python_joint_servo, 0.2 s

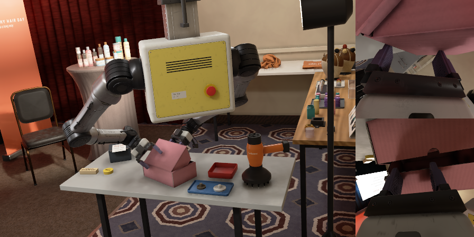R joints 57 11 -96 50 133 -64 -109, 487 23 112, -45 68 -57, -83 -55 0, 60. L joints 37 39 -70 85 -79 66 21, 403 138 107, -36 -63 -69, 4 -75 66, 87. Torso joints 529. Base. Camera -1396 223 830, 95 -12 -28, -16 -98 -11
right.servo_j([0.991, 0.193, -1.674, 0.876, 2.327, -1.119, -1.904])
right.gripper.move(0.060)
left.servo_j([0.654, 0.677, -1.229, 1.489, -1.381, 1.153, 0.370])
left.gripper.move(0.087)
torso.move(0.529)
base.move(0.000, 0.000, 0.000)

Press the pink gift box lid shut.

right.servo_j([0.987, 0.190, -1.674, 0.876, 2.325, -1.115, -1.904])
left.servo_j([0.658, 0.674, -1.234, 1.487, -1.387, 1.155, 0.379])
